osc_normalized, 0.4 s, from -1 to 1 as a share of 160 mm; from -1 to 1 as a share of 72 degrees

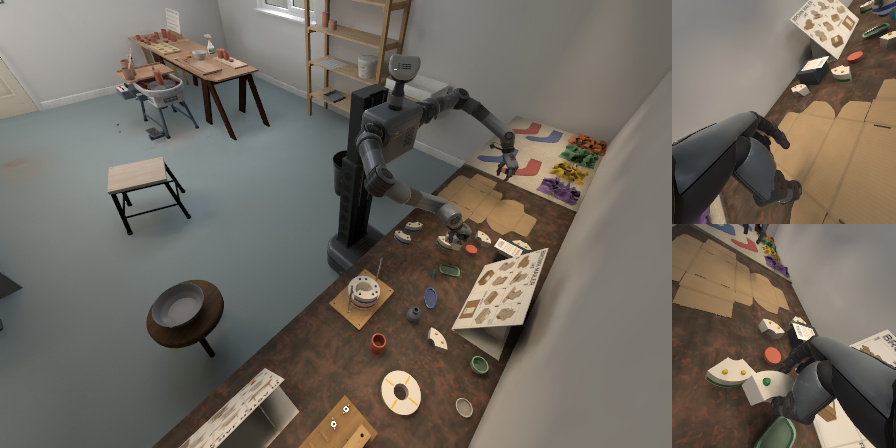R 576 -81 876, -1 1 -100, 53 84 0, 14, tips 15 26 123, 25 67 125, 6 45 63, -14 43 56. L 518 540 907, 3 -4 -100, -90 44 -5, 31, tips 16 -14 123, 26 -78 125, 6 -44 75, -13 -40 66. Base. Camera 788 -1113 1859, -48 50 -72, 69 72 4

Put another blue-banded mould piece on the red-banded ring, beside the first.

[0.203, -0.660, 0.119, 0.001, 0.004, -0.111, 1.00, -0.003, -0.013, 0.005, 0.000, 0.007, 0.000, 0.000, 0.000, 0.000, 0.000, 0.000, 0.000, 0.000, 0.000, 0.000, 0.000, 0.000, 0.000, 0.36, 0.000, 0.000, 0.000, 0.000, 0.000, 0.000, 0.000, 0.000, 0.000, 0.000, 0.000, 0.000, 0.000, 0.000, 0.000]
